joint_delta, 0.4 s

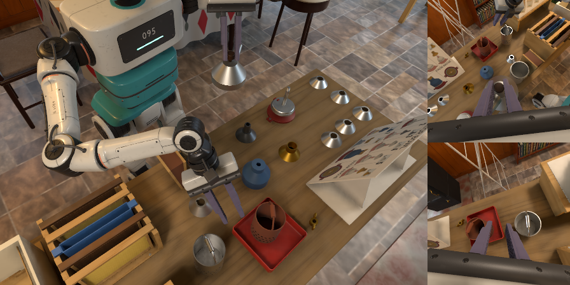R joints 79 31 -65 84 -123 84 79, 661 -175 229, 52 4 -85, -46 -83 -32, 34. L joints 98 47 -48 128 -78 99 43, 373 118 400, 41 -36 -84, -65 -76 0, 23. Torso joints 380. Base. Camera 824 -438 958, -39 44 -81, 72 70 3

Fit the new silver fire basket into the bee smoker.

R494601476588493516386500 L501499500500500501501478 B500500500
